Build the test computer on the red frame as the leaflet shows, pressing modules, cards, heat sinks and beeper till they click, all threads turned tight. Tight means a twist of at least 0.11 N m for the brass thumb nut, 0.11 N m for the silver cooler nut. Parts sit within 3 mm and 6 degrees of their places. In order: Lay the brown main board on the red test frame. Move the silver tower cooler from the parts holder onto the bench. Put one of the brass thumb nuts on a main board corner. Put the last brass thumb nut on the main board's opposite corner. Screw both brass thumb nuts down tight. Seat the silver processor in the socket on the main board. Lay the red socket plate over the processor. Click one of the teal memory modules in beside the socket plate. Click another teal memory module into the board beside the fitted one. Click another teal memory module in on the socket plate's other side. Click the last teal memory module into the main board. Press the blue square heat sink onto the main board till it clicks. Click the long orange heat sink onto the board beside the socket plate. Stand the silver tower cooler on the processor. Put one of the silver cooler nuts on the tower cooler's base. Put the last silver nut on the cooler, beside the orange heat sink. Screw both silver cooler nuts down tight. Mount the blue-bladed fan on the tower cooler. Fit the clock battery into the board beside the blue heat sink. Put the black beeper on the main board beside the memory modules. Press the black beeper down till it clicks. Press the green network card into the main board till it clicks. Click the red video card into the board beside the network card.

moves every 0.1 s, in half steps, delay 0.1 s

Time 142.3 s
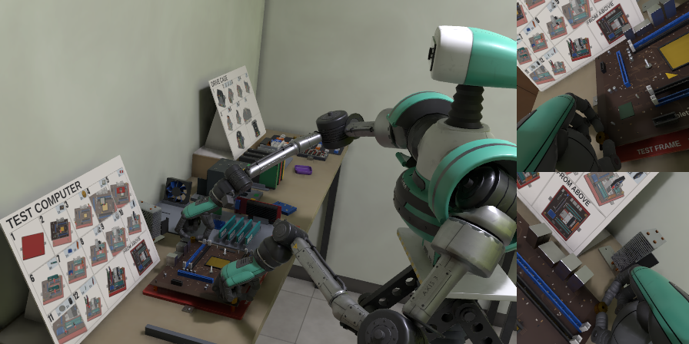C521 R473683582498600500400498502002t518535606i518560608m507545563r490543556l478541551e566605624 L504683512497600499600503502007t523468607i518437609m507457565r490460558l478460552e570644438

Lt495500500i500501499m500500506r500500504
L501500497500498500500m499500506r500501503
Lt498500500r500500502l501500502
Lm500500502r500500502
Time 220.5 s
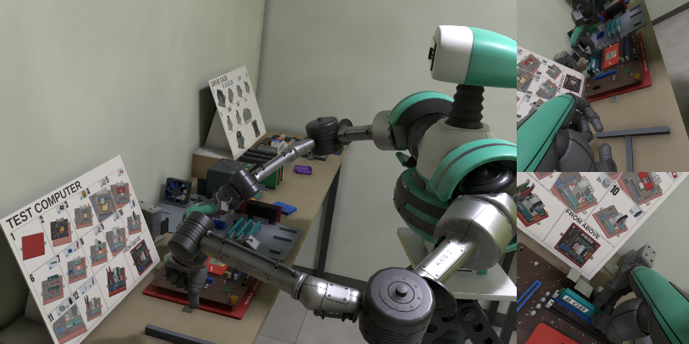C521 R476673561495600505404494528000t515539624i524554625m507554625r490542557l480538554e558608614 L483654469500600499515499401008t518470607i518436608m507456574r490459566l478461560e559611411

R503512501
R503516501
R501518502
R501522502
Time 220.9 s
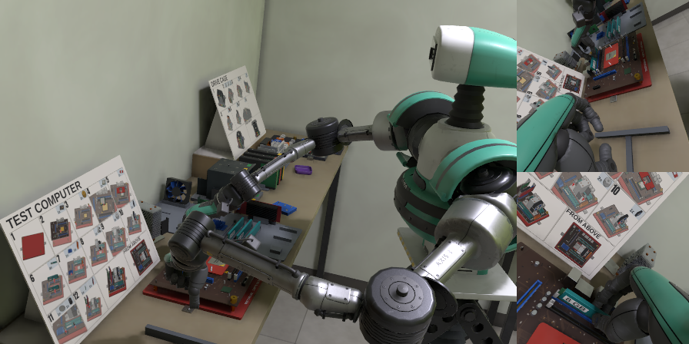C521 R476674561494600505404493528000t515539624i524554625m507554625r490542557l480538554e558608614 L484654469500600499515499401008t518470607i518436608m507456574r490459566l478461560e559611411

R501524502
R503528501
R503530501
hold
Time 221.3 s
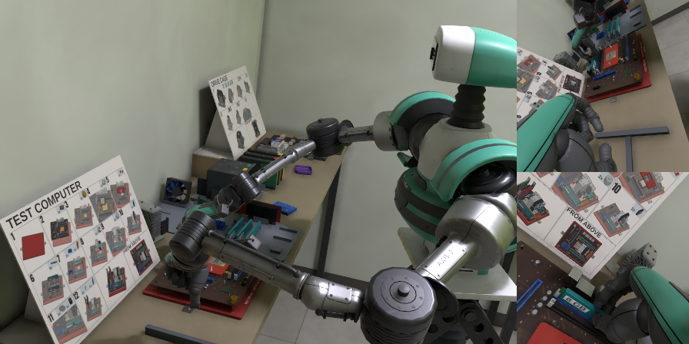C521 R476675561494600505404493529000t515539624i523554625m507554625r490542557l480538554e558609614 L484654469500600499515499401008t518470607i518436608m507456574r490459566l478461560e559611411

Rl499499500
R503516501m499492496
R503510501
R502504499m499491496e497494499
R502498499
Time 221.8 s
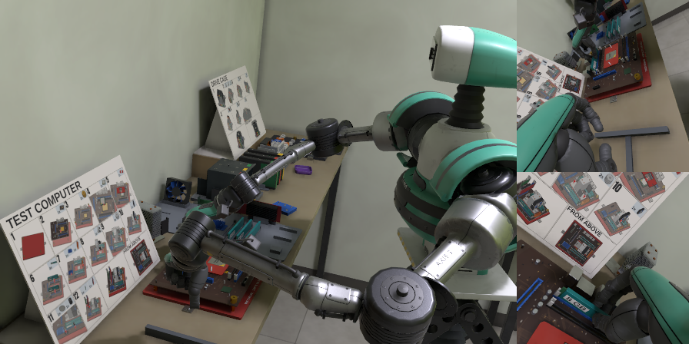C521 R476675561495600505404494529000t515539624i524554625m507555625r490542556l478538554e558609614 L483654469500600499515499401008t518470607i518436608m507456574r490459566l478461560e559611411

hold
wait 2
Rt501512496i499494498m499495498
Rt500499500i500499500m500499500
R500498500i500501500m500501500
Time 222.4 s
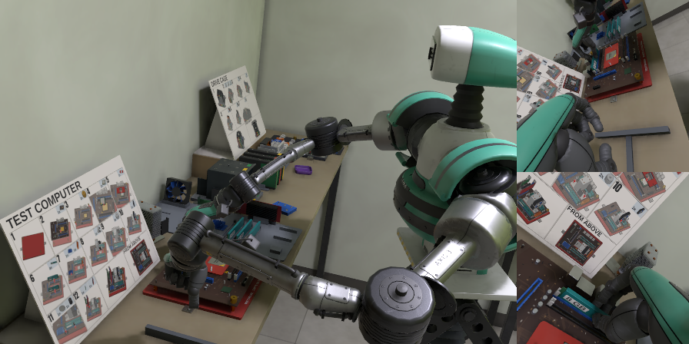C521 R476675561495600505404494529002t515539624i524555626m507555626r490542556l478538554e558608614 L483654469500600499515499401008t518470607i518436608m507456574r490459566l478461560e559610411

Rt500499500i500501500m500502500
Rt500499500i500502500
Rt500498500i500503500m500503500
Rt500496499i499503499
Rt500498500i500503500m500503500r500499502l500500501
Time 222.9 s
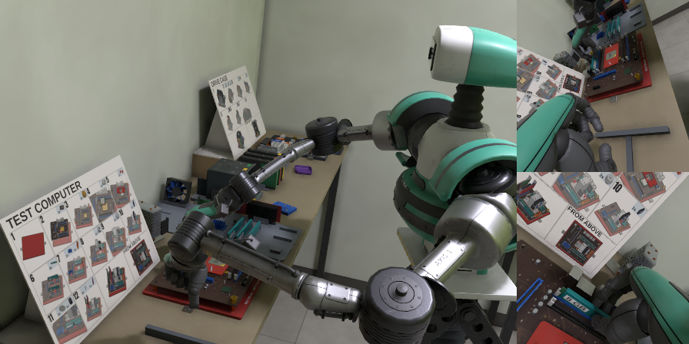C521 R476675561495600505404494528010t515535624i523559625m507559626r490542556l478538554e558608614 L483654469500600499515499401008t518470607i518436608m507456574r490459566l478461560e559610411

Ri500502500r500499504
Rl500500501
Rm500502500l501500501
hold
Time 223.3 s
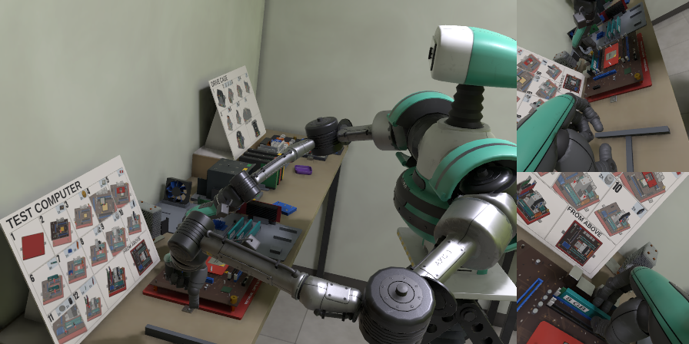C521 R476675561495600505404494528011t515534624i524561626m507560625r490541560l478537555e558608614 L483654469500600499515499401008t518470607i518436608m507456574r490459566l478461560e559610411

R500496500l500501501
R500490500m500502500
R500480500m500501500r500500501l500501501
R500472500t500499500m500499500r500500502l501500502
R502476499
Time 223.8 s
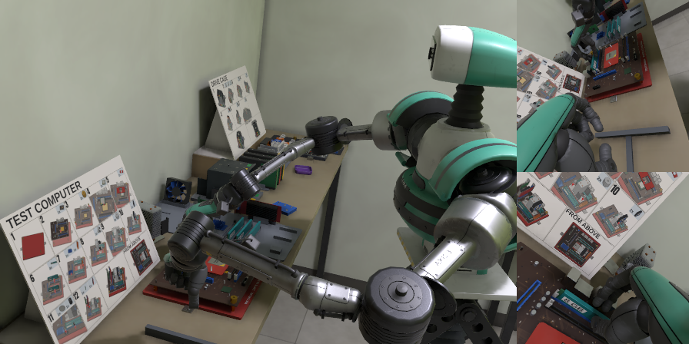C521 R476672561495600505404494528012t515534624i524561626m507562625r490541561l478538556e558607615 L483654469500600499515499401008t518470607i518436608m507456574r490459566l478461560e559610411

R503488501r500500502l501500502
Rr500500502
Rr500500502
Rr500500502l500501501
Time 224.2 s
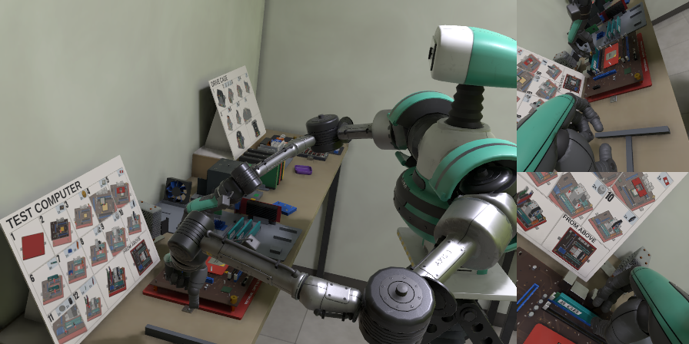C521 R476669561495600505404494528012t515533624i524561626m507560625r490541564l479538559e558606615 L483654469500600499515499401008t518470607i518436608m507456574r490459566l478461560e559610411

R501492502
R502478503r500499501
R509474520r500499501
R524484546
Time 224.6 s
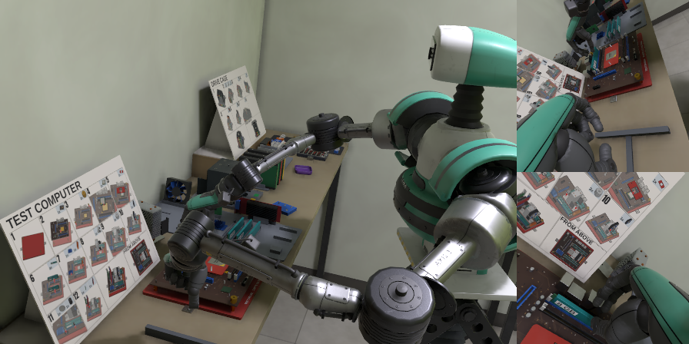C521 R477666563495600505404494528012t515533624i524561626m507560625r490540566l479539559e559605617 L483654469500600499515499401008t518470607i518436608m507456574r490459566l478461560e559610411

R540498572497502499500e551482557
R548506588497504499500e566480564
R551508596497504499500e576480562
R552512598e580478557
